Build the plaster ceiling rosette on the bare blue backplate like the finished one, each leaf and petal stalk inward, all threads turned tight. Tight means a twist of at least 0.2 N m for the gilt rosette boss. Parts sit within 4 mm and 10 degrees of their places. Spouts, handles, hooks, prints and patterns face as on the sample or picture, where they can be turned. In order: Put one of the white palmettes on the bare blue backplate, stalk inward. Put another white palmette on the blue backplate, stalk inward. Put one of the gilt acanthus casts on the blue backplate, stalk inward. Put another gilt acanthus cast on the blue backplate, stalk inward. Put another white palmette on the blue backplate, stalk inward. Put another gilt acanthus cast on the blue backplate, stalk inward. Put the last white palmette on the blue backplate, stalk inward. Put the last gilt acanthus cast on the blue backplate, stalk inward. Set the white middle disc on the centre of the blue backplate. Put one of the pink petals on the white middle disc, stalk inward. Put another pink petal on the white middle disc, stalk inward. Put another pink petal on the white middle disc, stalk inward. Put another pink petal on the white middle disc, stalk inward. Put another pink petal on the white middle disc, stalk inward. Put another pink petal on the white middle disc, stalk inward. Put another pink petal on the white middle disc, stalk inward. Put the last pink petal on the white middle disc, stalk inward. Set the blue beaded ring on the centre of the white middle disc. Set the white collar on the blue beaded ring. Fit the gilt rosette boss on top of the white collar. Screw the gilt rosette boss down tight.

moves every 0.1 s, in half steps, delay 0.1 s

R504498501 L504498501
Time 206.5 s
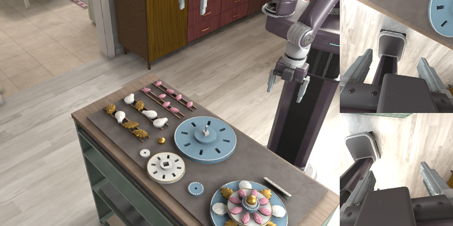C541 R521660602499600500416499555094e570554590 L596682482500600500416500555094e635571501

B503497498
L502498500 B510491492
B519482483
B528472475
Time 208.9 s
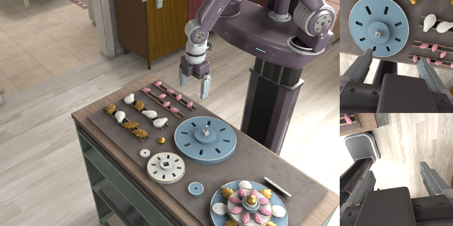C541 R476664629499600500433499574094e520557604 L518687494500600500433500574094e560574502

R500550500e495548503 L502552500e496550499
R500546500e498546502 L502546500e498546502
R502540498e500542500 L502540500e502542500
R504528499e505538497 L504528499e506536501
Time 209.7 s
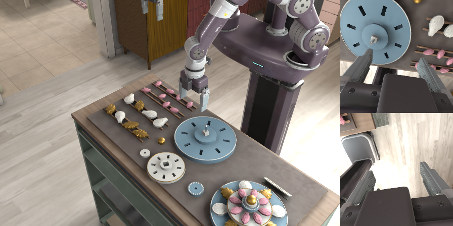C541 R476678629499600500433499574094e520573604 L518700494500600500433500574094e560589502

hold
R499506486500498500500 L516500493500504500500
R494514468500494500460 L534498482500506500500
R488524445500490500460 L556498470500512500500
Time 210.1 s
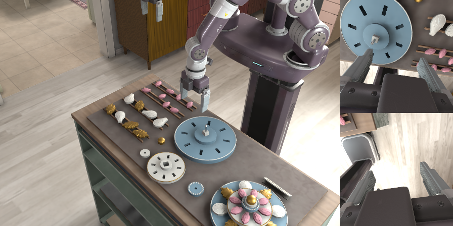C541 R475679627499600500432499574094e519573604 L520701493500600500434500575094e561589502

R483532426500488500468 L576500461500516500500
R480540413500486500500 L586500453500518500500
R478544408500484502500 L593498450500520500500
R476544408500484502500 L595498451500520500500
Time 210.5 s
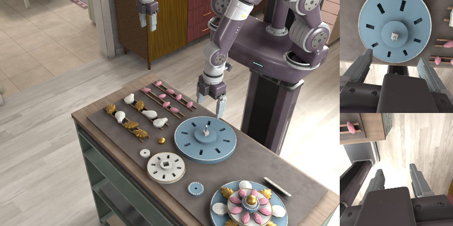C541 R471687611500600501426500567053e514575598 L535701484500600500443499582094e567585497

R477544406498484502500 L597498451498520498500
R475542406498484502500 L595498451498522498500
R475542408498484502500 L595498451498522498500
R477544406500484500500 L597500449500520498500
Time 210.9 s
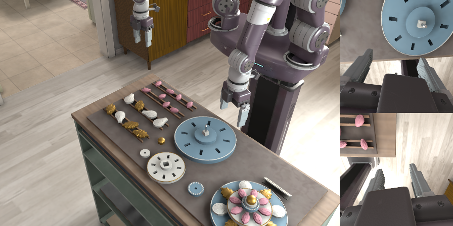C541 R465696591500600501418500558053e505581590 L554700474500600500457499590094e577581490

R477544406500484500500 L597500449500520500500
R475544406498484502500 L597500449498522500500
R475544406498484502500 L597500449498522498500
R475544408498484502500 L597498451498520498500
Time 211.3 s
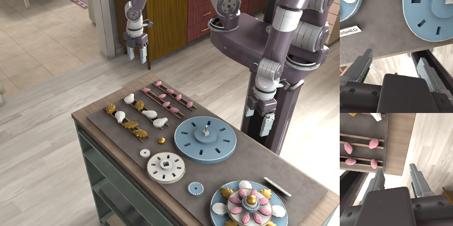C541 R459706572500600501412500548053e497589578 L574701463499600500471499596094e589579482

R475544408498484502500 L594498453498520498500
R475544408498486502500 L581500456498518498500
R476546412498486502500 L568500464498514498500
R477546425498486502500 L548498474498510498500
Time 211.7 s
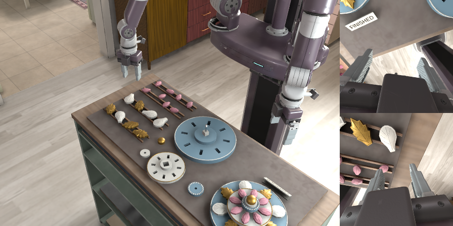C541 R454716552501600501408500538053e491600565 L591701453499600500484499599094e600578475

R481540439500488502500 L531498485
R489532461500492502500 L518498493500502498500
R493524480498494502500 L509498498500502500500
R497512493 L502498500
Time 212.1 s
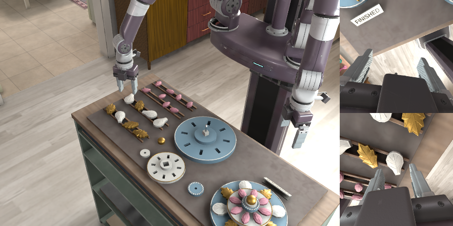C541 R450724541500600501405500531053e488610557 L597701450500600501488499599094e605579473

hold
hold
hold
hold
hold
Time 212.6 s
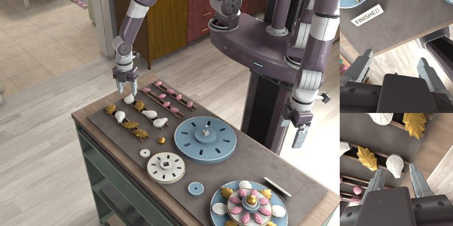C541 R450725540500600500405500530053e488612556 L597701450500600500489500599094e605579473

R504496503 L504498503
hold
hold
hold
hold
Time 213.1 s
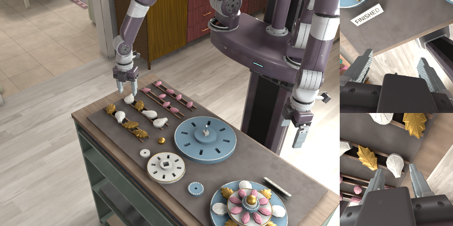C541 R450725540500600500405500530053e488611556 L597701451500600500489500599094e605578473

R504514501
R506530499
R504538499
R502538500
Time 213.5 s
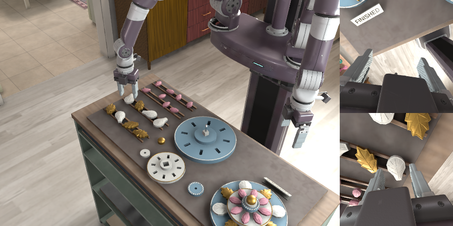C541 R451729540500600500405500530053e487614556 L597701450500600500489500599094e605579473

R502528500
R502516500
hold
R502500502
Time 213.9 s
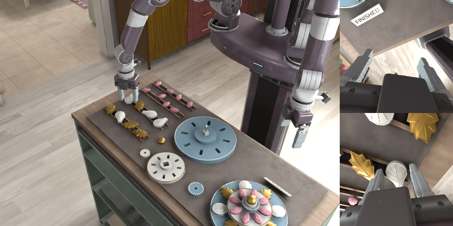C541 R451735540500600500405500530053e486619555 L597701450500600500489500599094e605578473

hold
R502498502500500500496
hold
hold
R500498500500500500496
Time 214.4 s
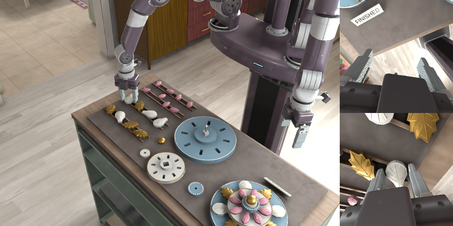C541 R451735540500600500405500530049e486619555 L597701450500600500489500599094e605578473

hold
R502498500500500500496
hold
R502498500500500500496
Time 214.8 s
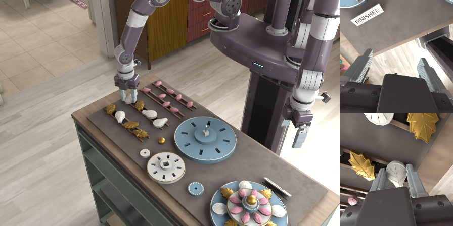C541 R451735540500600500405500530041e486619555 L597701450500600500489500599094e605578473

hold
R502498502500500502496
R502490502500500502505
R502474502500500500500
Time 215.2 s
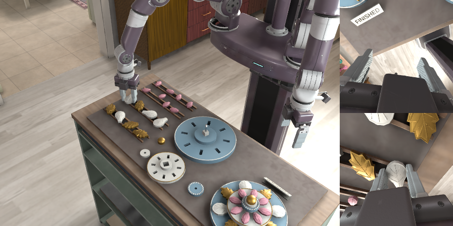C541 R451735540500600500405500530040e486619555 L597701450500600500489500599094e605578473

R509458496500508498500
R519452483500520500500
R534458470500530500500
R544470461500536500500
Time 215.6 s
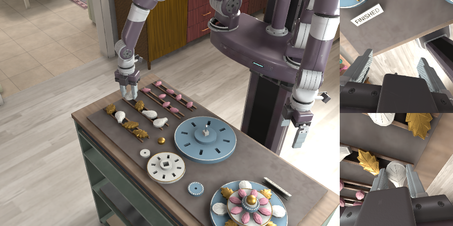C541 R453728538499600500407499537040e488613554 L597701451500600500489500599094e605578473

R549482456500536500500
R549488454500536498500
R551492455500536498500
R551494457500538500500
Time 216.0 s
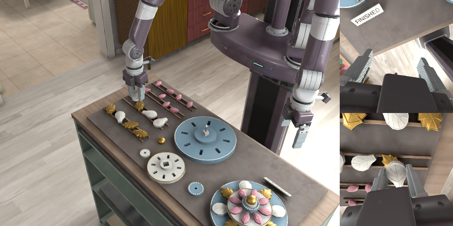C541 R462723529499600500420499560040e494607548 L597701450500600500489500599094e605579473

R551494457500538500500
R551496455498536500500
R551496455498536500500
R549496454500536500500
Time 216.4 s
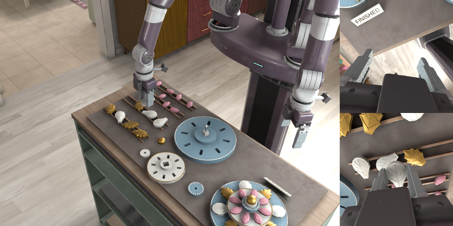C541 R473723519500600501439499579040e501605541 L597701450500600500489500599094e605578473

R549496454500538500500
R551496455500538500500
R551496457498536500500
R551496457498536500500
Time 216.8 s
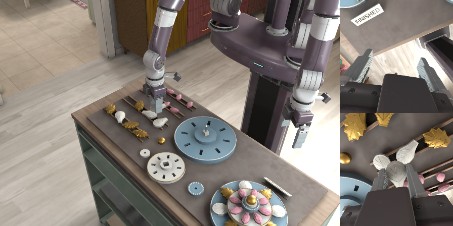C541 R483722509499600501463499593040e508605535 L597701450500600500489500599094e605578473

R549496456500538500500
R549496454500538500500
R549498454498536500500
R551498457498536500500
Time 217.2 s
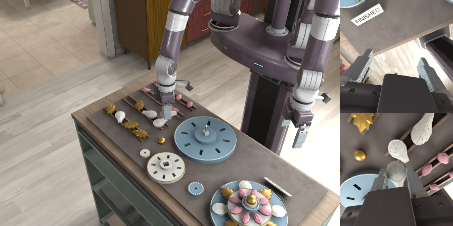C541 R494722499499600501490499599040e515605528 L597701450500600500489500599094e605578473

R549500456500536500500
R547504458500536500500
R539510467498530500500
R526512478498522500500 L500498502
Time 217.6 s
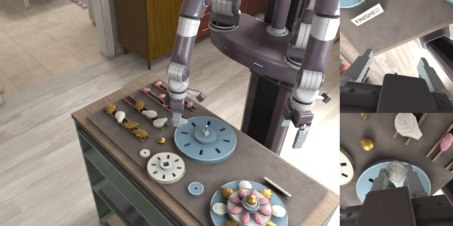C541 R505722489500600501516499599040e522607523 L597701450500600500489500599094e605578473

R514510490498514500500
hold
R502500502
hold
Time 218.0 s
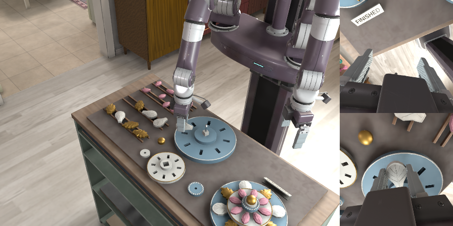C541 R508724486500600500527500596040e525609521 L597701450500600500489500599094e605579473

hold
R504510501500498500500
R506522501
R504526501500498500500
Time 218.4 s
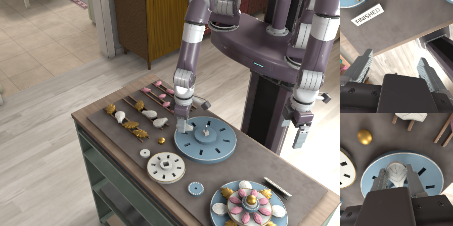C541 R509726485500600500526500596040e525610520 L597701450500600500489500599094e605579473

R502522502
R500516502
R499512504
R499514504
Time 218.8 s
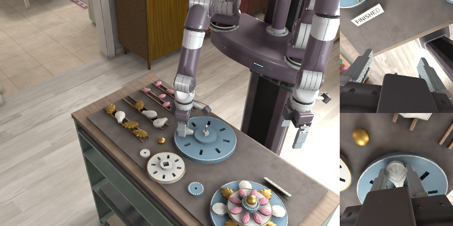C541 R509731485500600500526500597040e524614519 L597701450500600500489500599094e605579473

R500516502
R500514502
hold
hold
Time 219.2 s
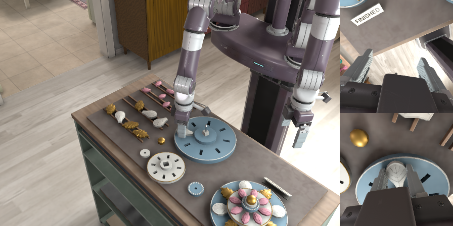C541 R509732485500600499526501597040e524616518 L597700451500600500489500599094e605578473

hold
R500512502
R500514502
hold
hold
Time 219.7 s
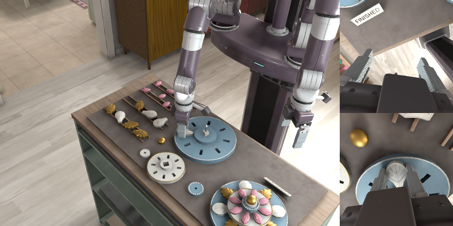C541 R509732485500600499526501597040e524616518 L597701451500600500489500599094e605579473

R500506502
R500498502
R500496502
hold
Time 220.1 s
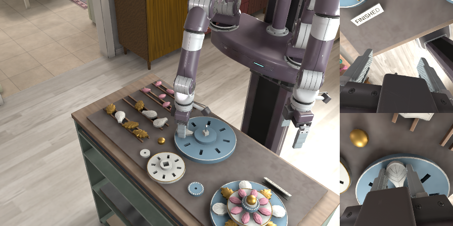C541 R509732485500600500526500597040e524616518 L597701450500600500489500599094e605579473

hold
R500500502
R500504502
R500502502
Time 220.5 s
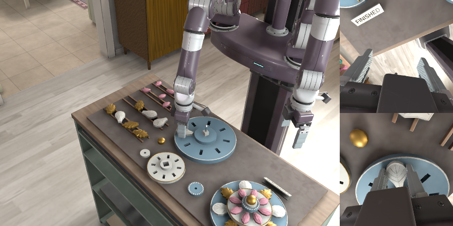C541 R509732485500600500526500597040e524616518 L597701450500600500489500599094e605578473

R500500502500500500510
R500500502500500500509
hold
R502498502
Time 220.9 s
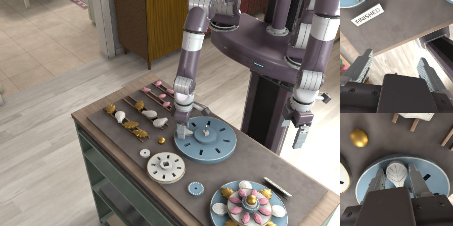C541 R509733485500600500526500597049e524616518 L597701450500600500489500599094e605579473

R502494502
R502484502
R497470506
R485462515500502500500
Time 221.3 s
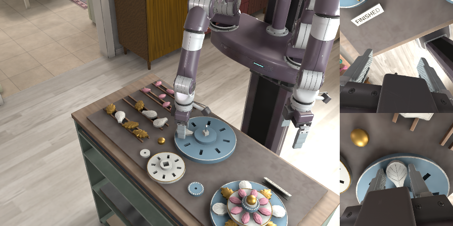C541 R509731485500600500526500597049e524615518 L597701450500600500489500599094e605578473

R470460531500504500508
R450470548500506500500
R436480561500506500500
R428488568500506500500
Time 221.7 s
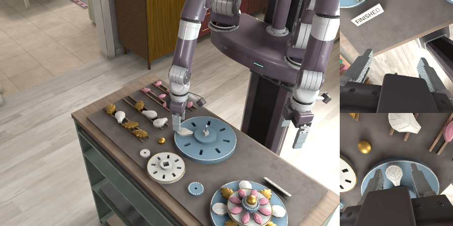C541 R503724491500600500528500596057e521608523 L597701450500600500489500599094e605578473

R426494568502506500500
R426498568502506500500
R429502566500506500500
R439506556500506500500
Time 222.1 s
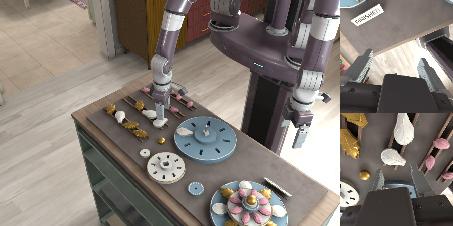C541 R487723505500600500532500595057e510606532 L597701450500600500489500599094e605579473

R451510546
R468512531502504502500
R483512517
R494508509
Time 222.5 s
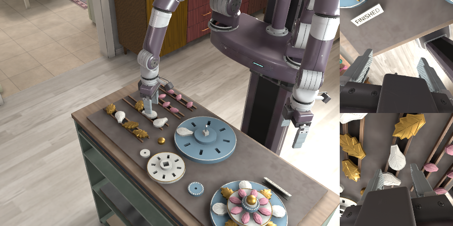C541 R477725514500600500536500593057e503607538 L597701450500600500489500599094e605578473

hold
hold
hold
R502514500
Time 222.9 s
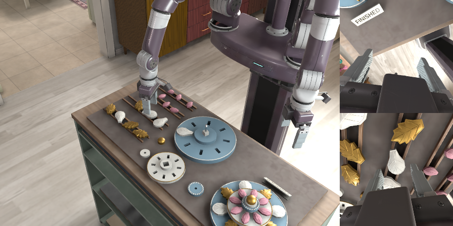C541 R476726515500600500536500593057e502608538 L597701450500600500489500599094e605578473

R502528500
R502536500
R502534502
R502524502
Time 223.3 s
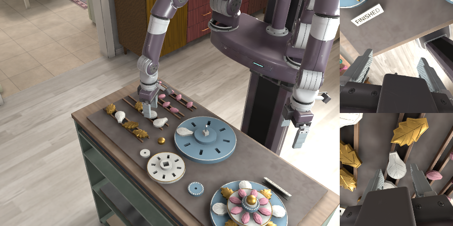C541 R476732515500600501536499593057e501612537 L597701450500600500489500599094e605579473

R502514502
R502506502
hold
hold
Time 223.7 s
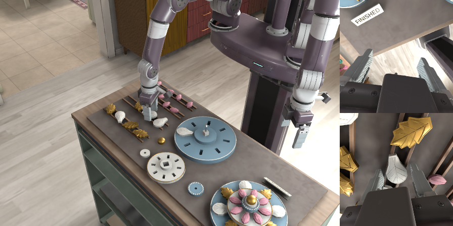C541 R476735515500600501536500593057e500616536 L597701450500600500489500599094e605578473

R500498502500500500496
hold
R502498502498500500496
hold
R502498500500500500496
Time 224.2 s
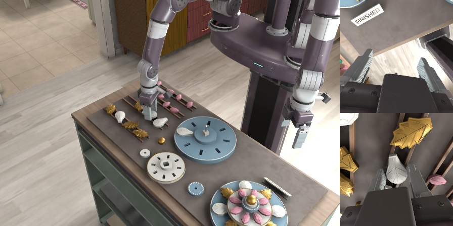C541 R476735515500600500536500593049e500616536 L597701450500600500489500599094e605579473

hold
R500498502500500500496
hold
R500498502500500500496
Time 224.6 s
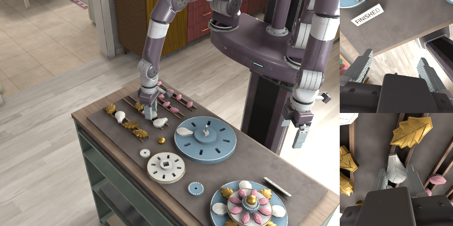C541 R476735515500600500536500593041e500616536 L597701450500600500489500599094e605579473

hold
R502496500500500500496
R502482502500500500505
R504466501
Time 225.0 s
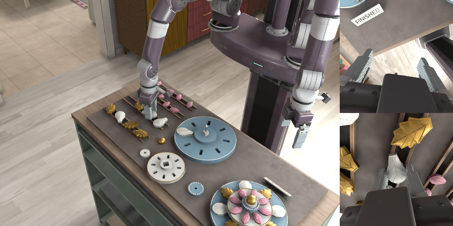C541 R476734515500600500536500593040e500616536 L597701450500600500489500599094e605579473

R520450492500498500500
R540442481
R563444469500498500500
R581454458500496500500e554456471 Le500500502
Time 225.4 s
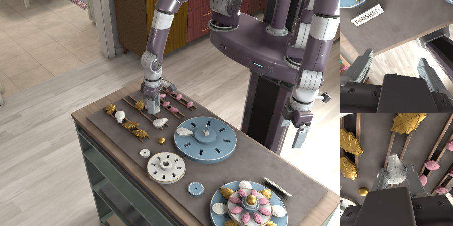C541 R481724512500600500535500594040e505607537 L597701450500600500489500599094e605578473

R590464454
R590470452500498498500
R590474452500498498500
R590474452498496498500
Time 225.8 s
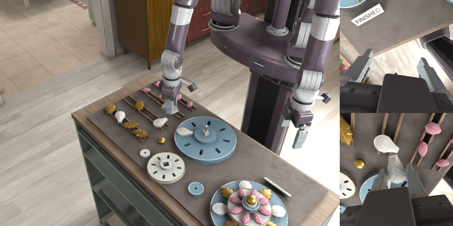C541 R500717502499600501533500594040e517599531 L597701450500600500489500599094e605579473

R592476454
R592478454500496500500
R592480452
R593484450
